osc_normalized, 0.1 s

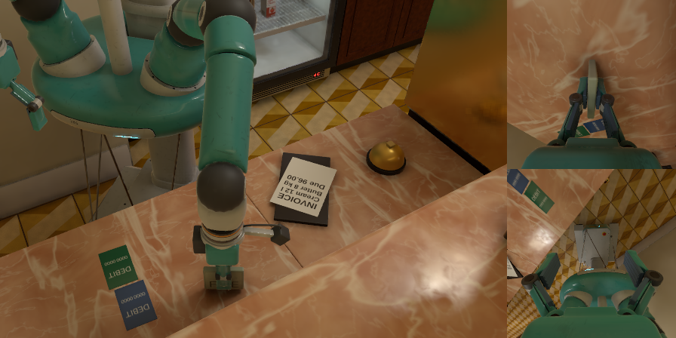R 505 44 257, 0 0 -100, 0 -100 0, 96. L 566 425 39, 0 0 -100, 97 25 0, 10. Camera 1018 578 785, -69 -16 -71, -25 97 2

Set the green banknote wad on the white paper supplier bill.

[0.000, 0.000, 0.000, 0.000, 0.000, 0.000, -1.00, -0.020, 0.006, 0.054, 0.000, 0.000, 0.000, 0.86]
